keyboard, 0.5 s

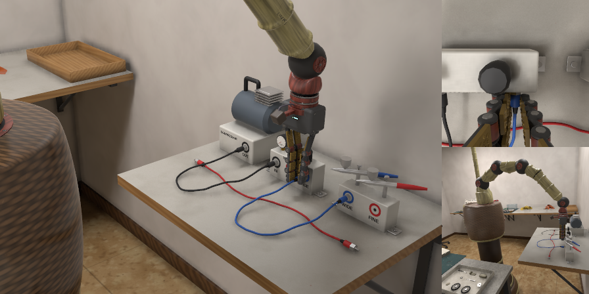R 184 630 1207, -1 100 -1, 67 0 -74, 11. Base. Camera 686, 0 42 91, 100 0 0

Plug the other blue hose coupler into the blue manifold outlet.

> s1 z19
